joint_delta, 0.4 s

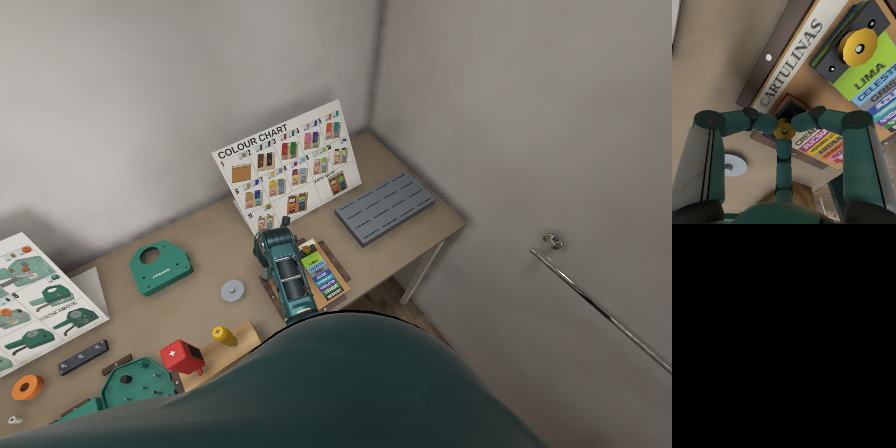R joints -30 13 81 12 -58 159, 444 235 29, -3 -3 -100, -67 -74 4, 18, tips 0 -17 135, 16 9 135, -15 8 136. Torso joints 831. Base. Head 9 57. Camera 99 10 852, 53 8 -84, 15 -99 0

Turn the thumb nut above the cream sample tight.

R501500500499501505502t500498500i501501500m499500500 B500500500 E499500
